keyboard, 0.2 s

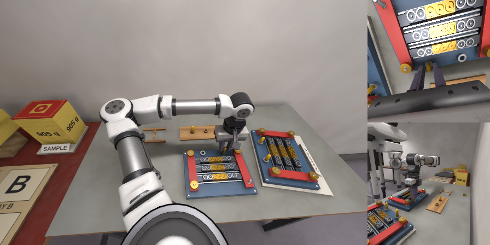R 173 489 336, 0 100 0, -100 0 -8, 22. Base. Camera 552, 0 71 70, 100 0 0

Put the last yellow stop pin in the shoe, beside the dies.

> a13 r25 w14 q1 z5
